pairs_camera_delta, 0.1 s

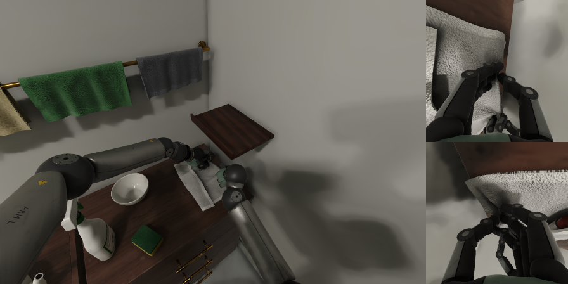R 56 153 813, -8 17 98, -79 59 -17, 0, tips 0 -6 145, 23 15 144, 0 12 149, -23 -6 143. L -32 90 883, 46 23 86, 63 -77 -14, 2, tips 0 10 146, 23 2 145, 0 -9 148, -23 -16 145. Base. Head -8 42. Camera 706, 0 -74 -67

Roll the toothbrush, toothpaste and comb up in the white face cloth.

R: position x=-6 y=-7 z=-12 rotation rx=+3.4 ry=+1.0 rz=-1.8 grip=-1 thumb thumb_x=+0 thumb_y=+14 thumb_z=-7 index index_x=+0 index_y=+0 index_z=+0 middle middle_x=+0 middle_y=-16 middle_z=-5 ring ring_x=+0 ring_y=+0 ring_z=+0 | L: position x=-6 y=-6 z=-9 rotation rx=+0.1 ry=+0.2 rz=-0.1 grip=-2 thumb thumb_x=+0 thumb_y=-10 thumb_z=-4 index index_x=+0 index_y=+0 index_z=+0 middle middle_x=+0 middle_y=+10 middle_z=-4 ring ring_x=+0 ring_y=+0 ring_z=+0 | base forward=+0 left=+0 turn_left=+0.0
